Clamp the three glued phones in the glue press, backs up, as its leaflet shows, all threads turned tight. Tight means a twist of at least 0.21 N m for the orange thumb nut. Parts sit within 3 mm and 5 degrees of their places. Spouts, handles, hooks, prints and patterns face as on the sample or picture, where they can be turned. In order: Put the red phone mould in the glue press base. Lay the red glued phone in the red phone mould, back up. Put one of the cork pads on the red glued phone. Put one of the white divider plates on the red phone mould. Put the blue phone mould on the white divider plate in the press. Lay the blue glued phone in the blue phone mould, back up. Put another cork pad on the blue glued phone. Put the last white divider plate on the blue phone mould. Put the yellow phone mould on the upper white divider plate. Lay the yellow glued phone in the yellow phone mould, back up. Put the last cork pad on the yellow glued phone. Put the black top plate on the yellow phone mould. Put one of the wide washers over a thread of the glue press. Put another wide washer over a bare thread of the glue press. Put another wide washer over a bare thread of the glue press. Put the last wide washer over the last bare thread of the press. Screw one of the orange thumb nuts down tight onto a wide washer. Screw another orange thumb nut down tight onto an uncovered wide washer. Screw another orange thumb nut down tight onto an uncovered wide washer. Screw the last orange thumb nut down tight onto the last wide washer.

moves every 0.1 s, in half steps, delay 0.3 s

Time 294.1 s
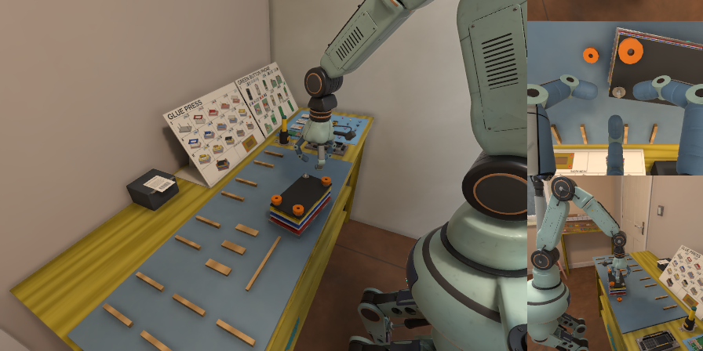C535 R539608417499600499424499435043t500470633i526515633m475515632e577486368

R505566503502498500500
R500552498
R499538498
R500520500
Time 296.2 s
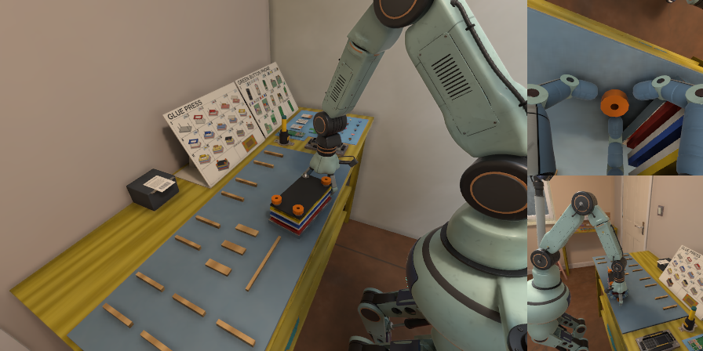C535 R545638422500600500437500422043t500470633i526515633m475515632e566499386

Rt500500497i496498496m504498496
Rt500503495i493496493m507496493
hold
Rt500506498i492496496m508496496
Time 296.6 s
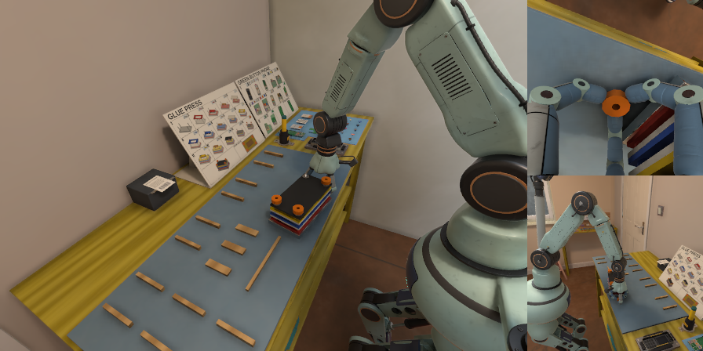C535 R545638422500600500437500422026t500480633i519511633m481511634e566499386

hold
hold
hold
R500482500i492495496
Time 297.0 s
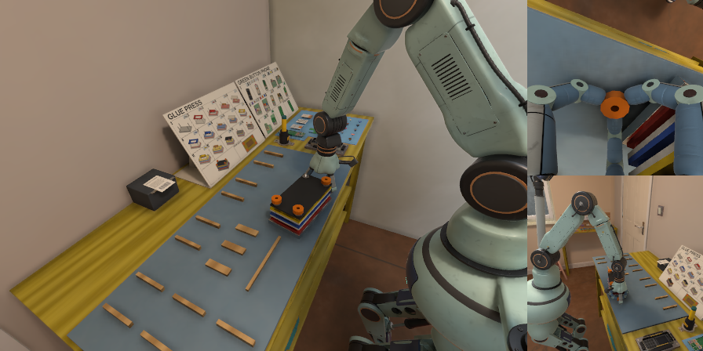C535 R545638422500600500437500422024t500480631i517510631m482510631e566499386

R500462500
R500440500
R498426500500494500500
R495418497500474500500
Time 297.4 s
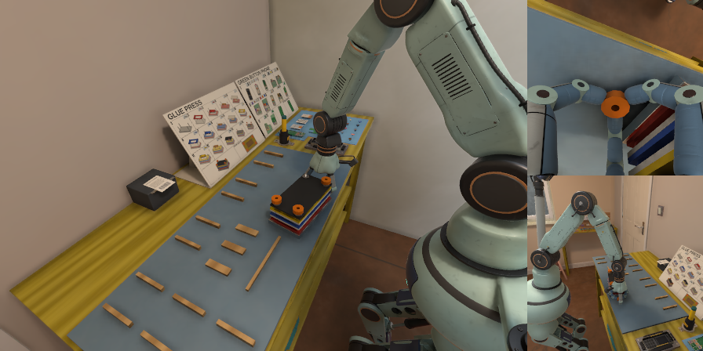C535 R545636422499600500437500422024t500481632i518510632m482510632e567497384

R489420495500450498500
R483436494500430498500
R475452492500418500500
R468468488498416500500
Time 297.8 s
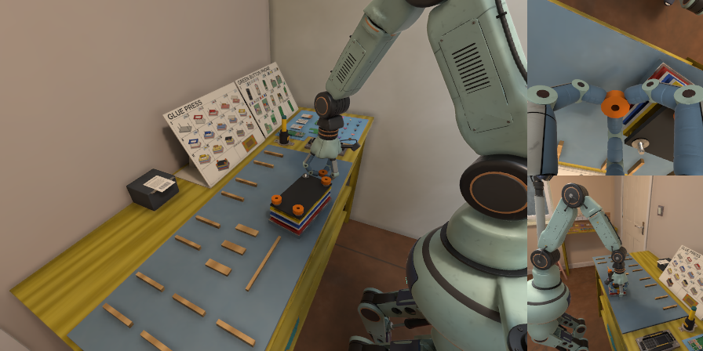C535 R544622421499600500444500417024t500481632i518510632m482510632e573490376

R460480487500420498500
R460490487500430500500
R460494487500442500500m507495496
R468504488500460500500
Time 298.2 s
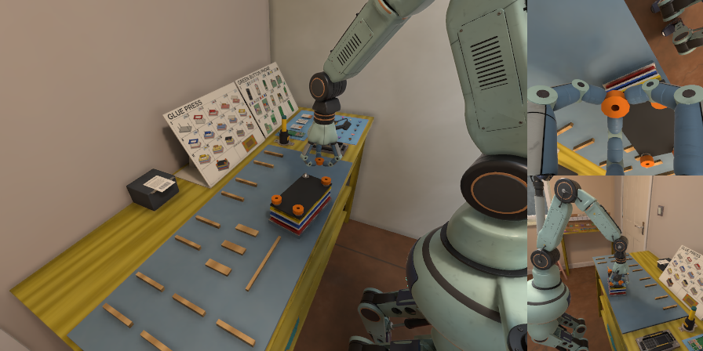C535 R539610420500600500498500400024t500481632i518510632m482510632e575487370

R476510490500476500500
R485508494500488502500
hold
hold
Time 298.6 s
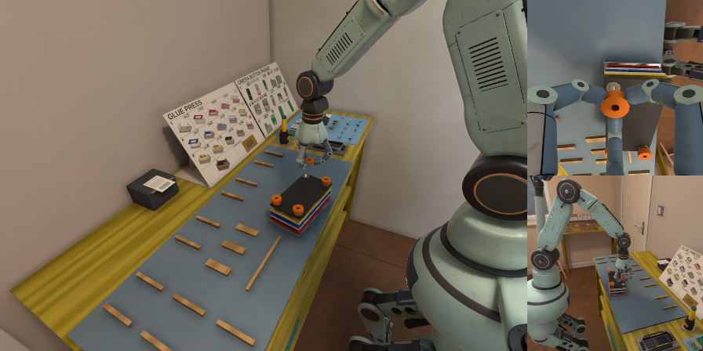C535 R531609417500600500541500409024t500481632i517510632m482510632e573488370

hold
R500502500
R500506500
R500508498
